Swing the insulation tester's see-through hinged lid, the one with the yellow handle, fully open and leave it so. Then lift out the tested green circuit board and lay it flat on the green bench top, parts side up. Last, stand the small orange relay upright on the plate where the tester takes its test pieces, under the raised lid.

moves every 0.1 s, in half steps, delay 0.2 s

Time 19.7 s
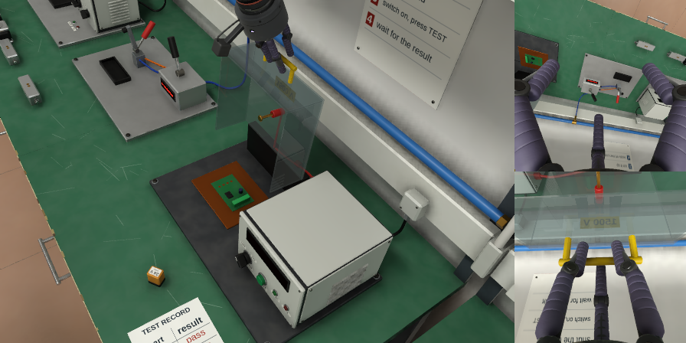C547 R517627446535591524414521546034e449532368 L382582457500600500402500519102e320505396

R425468440496514511500
R415508428496520517500
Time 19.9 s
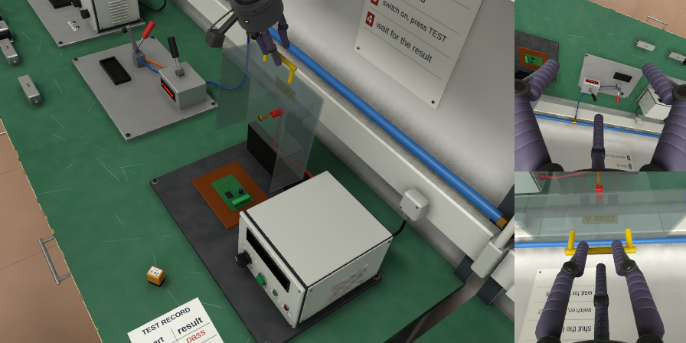C547 R513621444535591523414521546034e447527366 L382582457500600500402500519102e320505396

R410544422493524519500
R415562422491524521500
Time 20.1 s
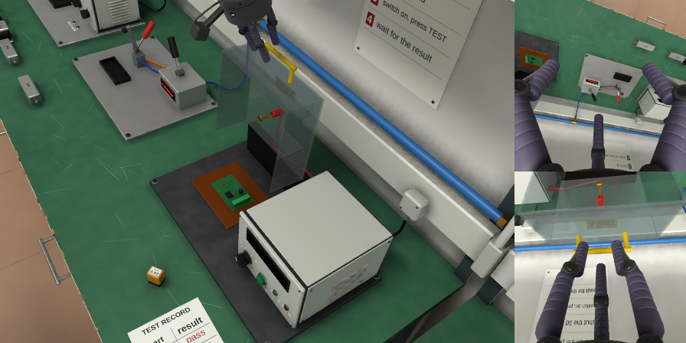C547 R507618439533592521415519550034e445520362 L382582457500600500402500519102e320505396

R429582432491524521500
R446598443493524522500
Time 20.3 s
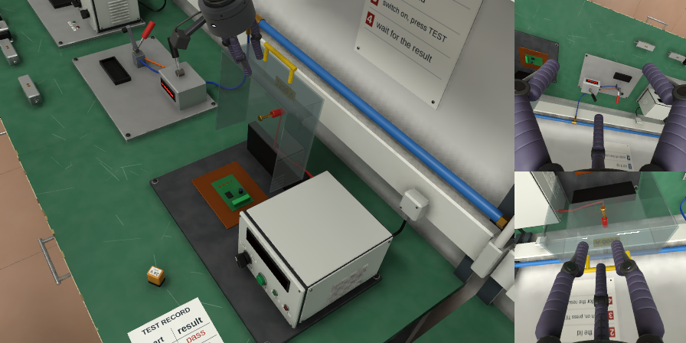C547 R499623432529594517418515555034e443517359 L382582457500600500402500519102e320505396

R468614459493522519500
R487622472494520518500
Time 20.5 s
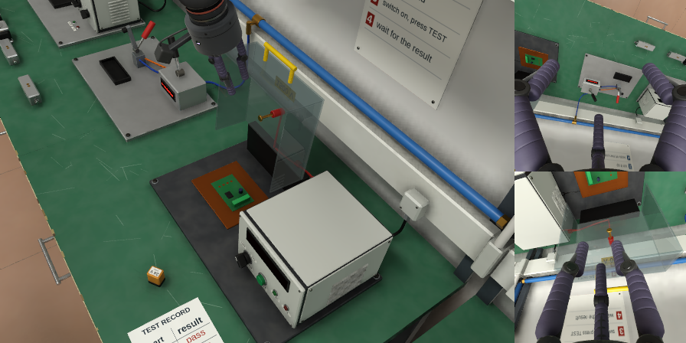C547 R494630426525596513421512561034e443517358 L382582457500600500402500519102e320505396

R497626481495518515500
R503626485496518514500
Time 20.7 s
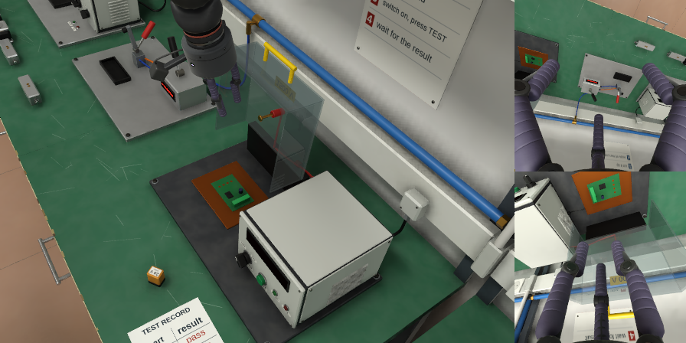C547 R491641423519598510425508566034e445521359 L382582457500600500402500519102e320505396

R504626486496518511500
R505626485496518511500
